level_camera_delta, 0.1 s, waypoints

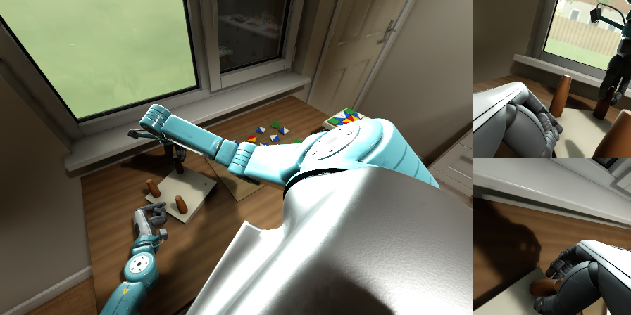R -225 520 472, -6 96 -29, 18 29 94, 35, tips 15 22 125, 21 72 125, 5 72 125. L -250 572 320, 32 46 83, 89 16 -43, 0, tips 21 -44 80, 17 -48 124, 6 -43 74. Base. Head -57 47. Camera 1383, 0 73 69, 100 0 0

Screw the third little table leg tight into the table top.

R500501499499415500501t500500500i500500500m500500500 L499510499498501500500t501499500i497490502m500500500 B500500500 E502500
